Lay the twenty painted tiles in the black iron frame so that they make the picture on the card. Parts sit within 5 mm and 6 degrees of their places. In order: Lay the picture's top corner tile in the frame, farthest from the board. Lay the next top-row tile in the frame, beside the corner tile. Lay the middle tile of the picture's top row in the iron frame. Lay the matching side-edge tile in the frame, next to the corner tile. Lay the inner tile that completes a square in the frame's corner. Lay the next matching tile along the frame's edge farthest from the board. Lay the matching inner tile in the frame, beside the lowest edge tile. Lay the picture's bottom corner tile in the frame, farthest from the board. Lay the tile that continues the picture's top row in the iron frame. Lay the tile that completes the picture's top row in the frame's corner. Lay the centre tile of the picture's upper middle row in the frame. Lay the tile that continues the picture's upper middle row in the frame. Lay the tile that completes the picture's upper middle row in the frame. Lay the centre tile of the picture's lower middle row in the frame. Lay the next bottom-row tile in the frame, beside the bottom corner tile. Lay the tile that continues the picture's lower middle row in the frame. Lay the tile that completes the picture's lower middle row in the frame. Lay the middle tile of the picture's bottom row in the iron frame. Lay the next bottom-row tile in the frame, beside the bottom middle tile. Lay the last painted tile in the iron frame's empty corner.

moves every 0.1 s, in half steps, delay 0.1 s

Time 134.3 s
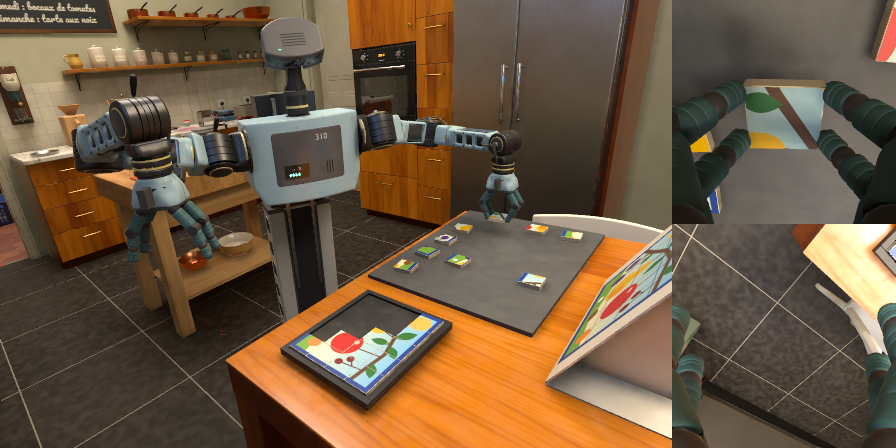C521 R424565406500600500600500493112t519434631i519566631m481566631r481434631e372527459 L616613532500600501576500434045t519531630i519470631m481469631r481530631e576556598

L383498380e554482440
L382498378498502502500e563476423
L382498378
L384498378498502502500
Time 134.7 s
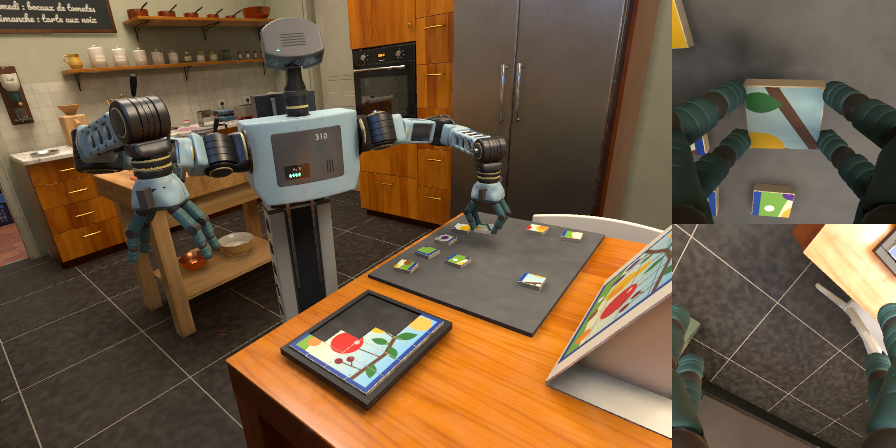C521 R424565406500600500600500493112t519434631i519566631m481566631r481434631e372527459 L598612513501600501575500434045t519531630i519470631m481469631r481530631e584554590

L383500380
L382500378500502502500
L382500378
L382498378498502502500e522436321
